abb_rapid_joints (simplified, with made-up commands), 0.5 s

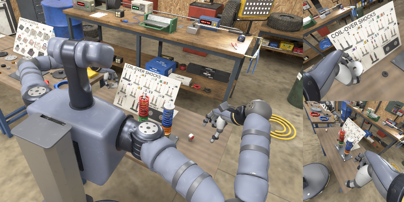R joints 85 121 -62 121 136 -81 -17, 261 -401 1122, -17 28 -94, 87 50 0, 48, tips 15 4 124, 15 90 125, 6 44 74, -10 40 66, -22 39 60. L joints 91 59 -100 90 102 -41 13, 602 245 948, -11 -32 -94, -95 33 0, 33, tips 15 -14 124, 15 -79 125, 6 -45 62, -10 -42 56, -22 -42 51. Torso joints 672. Base. Camera -372 -400 1687, 75 29 -60, 39 -92 5
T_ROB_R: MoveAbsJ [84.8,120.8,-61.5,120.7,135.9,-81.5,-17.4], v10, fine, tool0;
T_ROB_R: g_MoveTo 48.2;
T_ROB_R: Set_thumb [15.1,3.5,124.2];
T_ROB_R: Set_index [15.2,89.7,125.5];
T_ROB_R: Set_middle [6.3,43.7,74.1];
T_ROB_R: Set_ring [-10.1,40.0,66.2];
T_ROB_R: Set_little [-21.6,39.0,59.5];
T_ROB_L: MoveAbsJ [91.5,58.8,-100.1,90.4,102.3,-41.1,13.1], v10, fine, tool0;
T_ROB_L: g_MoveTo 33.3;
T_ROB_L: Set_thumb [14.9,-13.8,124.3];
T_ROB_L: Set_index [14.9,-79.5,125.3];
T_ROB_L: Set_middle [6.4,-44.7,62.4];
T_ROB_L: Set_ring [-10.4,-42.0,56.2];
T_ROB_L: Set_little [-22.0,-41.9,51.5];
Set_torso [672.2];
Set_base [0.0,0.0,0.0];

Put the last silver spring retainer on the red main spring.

T_ROB_R: MoveAbsJ [84.8,120.7,-61.2,120.5,136.0,-81.7,-17.3], v10, fine, tool0;
T_ROB_R: g_MoveTo 47.9;
T_ROB_R: Set_thumb [15.1,3.6,124.3];
T_ROB_R: Set_index [15.2,89.9,125.5];
T_ROB_R: Set_middle [6.3,43.0,73.6];
T_ROB_R: Set_ring [-10.1,40.0,66.4];
T_ROB_R: Set_little [-21.0,39.2,59.0];
T_ROB_L: MoveAbsJ [102.5,55.6,-101.2,104.8,91.7,-46.5,38.4], v300, fine, tool0;
T_ROB_L: g_MoveTo 17.8;
T_ROB_L: Set_thumb [15.9,-28.4,122.3];
T_ROB_L: Set_index [16.3,-64.7,123.3];
T_ROB_L: Set_middle [6.5,-44.7,62.3];
T_ROB_L: Set_ring [-10.1,-41.9,56.2];
T_ROB_L: Set_little [-21.6,-41.9,51.4];
Set_torso [670.2];
Set_base [0.1,0.0,0.0];
